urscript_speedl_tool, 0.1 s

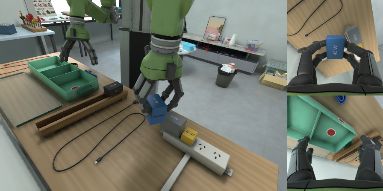R -283 283 666, -3 96 -29, 100 0 -9, 126, tips 18 -74 147, 18 74 147, -18 74 147, -18 -74 147. L 48 249 316, -1 100 1, 94 1 34, 37, tips 18 26 145, 18 -27 146, -18 -27 145, -18 26 146. Base. Camera 416, 3 57 82, 100 -6 0

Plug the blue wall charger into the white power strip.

speedl(in_tool([0.000, 0.000, 0.000, 0.00, 0.00, 0.00]), a=5) # right
rq_move(0) # right
set_thumb([0.000, 0.000, 0.000]) # right
set_index([0.000, 0.000, 0.000]) # right
set_middle([0.000, 0.000, 0.000]) # right
set_ring([0.000, 0.000, 0.000]) # right
speedl(in_tool([-0.144, 0.190, 0.000, 0.00, 0.01, -0.71]), a=5) # left
rq_move(211) # left
set_thumb([0.000, 0.000, 0.000]) # left
set_index([0.000, 0.000, 0.000]) # left
set_middle([0.000, 0.000, 0.000]) # left
set_ring([0.000, 0.000, 0.000]) # left
set_base([0.000, 0.000, 0.00])
